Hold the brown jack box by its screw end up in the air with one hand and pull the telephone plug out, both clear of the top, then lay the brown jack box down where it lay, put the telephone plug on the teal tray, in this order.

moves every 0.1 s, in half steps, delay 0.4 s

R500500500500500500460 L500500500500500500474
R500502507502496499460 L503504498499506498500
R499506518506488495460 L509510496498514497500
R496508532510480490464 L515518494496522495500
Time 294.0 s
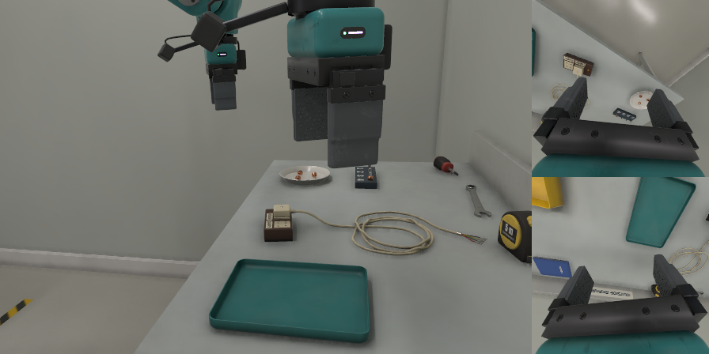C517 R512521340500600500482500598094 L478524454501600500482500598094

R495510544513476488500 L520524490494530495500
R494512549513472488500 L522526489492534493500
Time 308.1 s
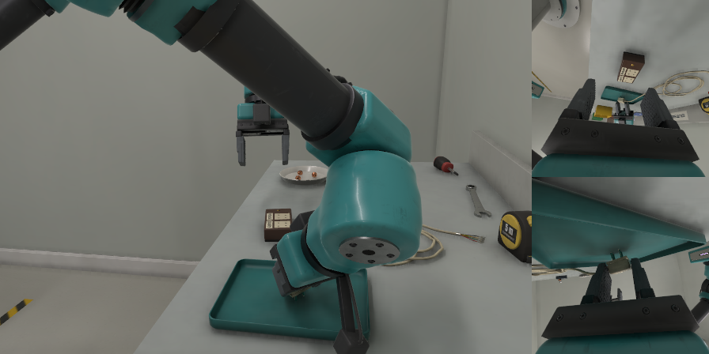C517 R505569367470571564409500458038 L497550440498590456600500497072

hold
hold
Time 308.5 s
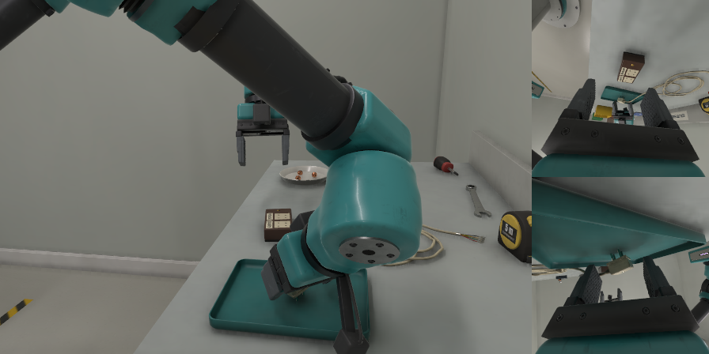C517 R505569367470571564409500458066 L497550440498590456600500497072

R504494495
R508484487
R511470477
R511456475
R511436475
R510426480
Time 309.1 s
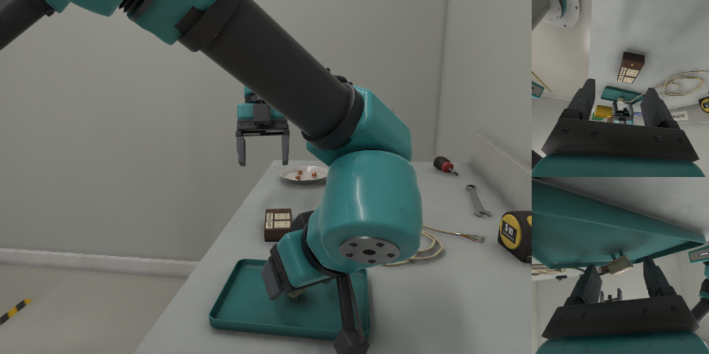C517 R506569367470570564409500457066 L497550440498590456600500497072

R508432487
R504452492
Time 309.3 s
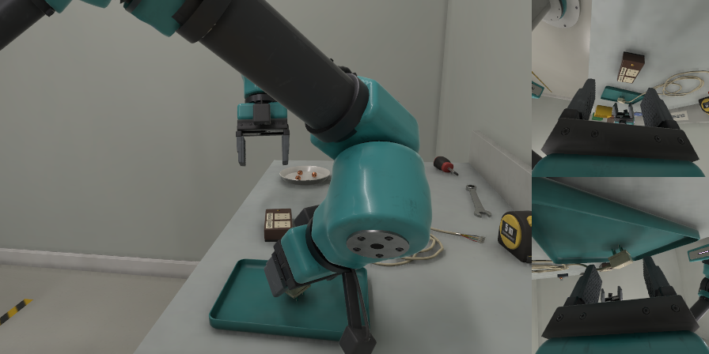C517 R507566365470571564409500458066 L497550440498590456600500497072

R501474494
hold
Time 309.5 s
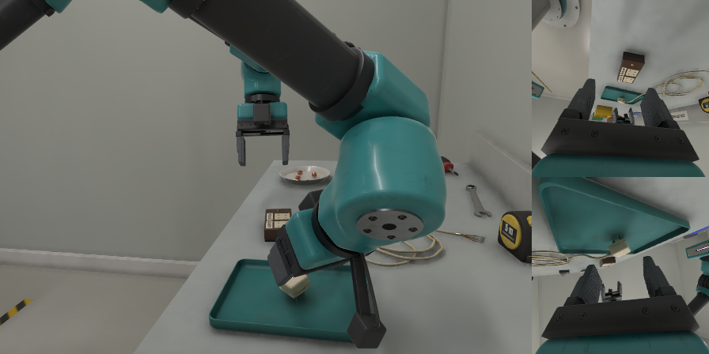C517 R508559362470571564409500458066 L497550440498590456600500497072

R500500500
hold
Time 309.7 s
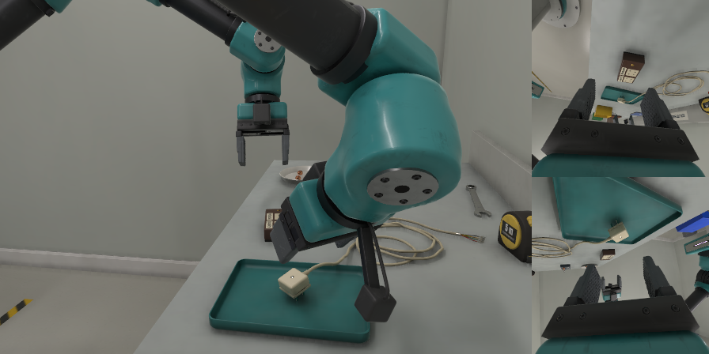C517 R509552360470571564409500458066 L497550440498590456600500497072

hold
hold
